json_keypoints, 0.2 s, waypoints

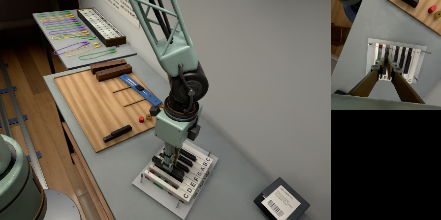R 494 -363 101, 1 -3 -100, 96 27 0, 12. Base. Camera 142 -604 732, 55 48 -69, 74 -66 13
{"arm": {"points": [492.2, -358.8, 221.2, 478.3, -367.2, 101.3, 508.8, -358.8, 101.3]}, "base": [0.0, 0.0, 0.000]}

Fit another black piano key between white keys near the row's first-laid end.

{"arm": {"points": [492.5, -360.2, 219.2, 480.4, -368.1, 99.3, 507.3, -360.7, 99.3]}, "base": [0.0, 0.1, 0.000]}
